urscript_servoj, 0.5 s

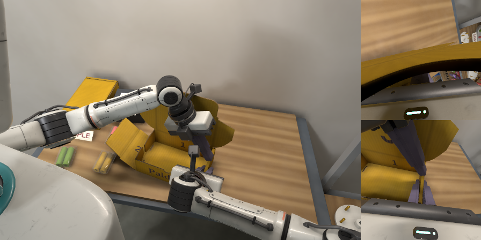R joints 68 51 -101 131 12 -81 91, 480 -193 849, 74 -5 -67, 0 -100 8, 11. L joints 63 -9 -57 66 57 -82 59, 503 -185 893, 9 -46 -88, -6 -89 46, 0. Torso joints 342. Base. Camera 22 -256 1517, 67 23 -71, 36 -93 4
servoj([1.1925, 0.8974, -1.7544, 2.2942, 0.2171, -1.4155, 1.5838]) # right
rq_move(233) # right
servoj([1.0928, -0.1624, -0.9892, 1.1549, 0.9867, -1.4335, 1.0263]) # left
rq_move(255) # left
set_torso([0.342])
set_base([0.000, 0.000, 0.0000])

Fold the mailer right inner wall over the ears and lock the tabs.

servoj([1.2028, 0.8704, -1.7493, 2.2824, 0.2533, -1.4547, 1.5639]) # right
rq_move(207) # right
servoj([1.0778, -0.1779, -1.0118, 1.1151, 0.9686, -1.4111, 1.0195]) # left
set_torso([0.340])
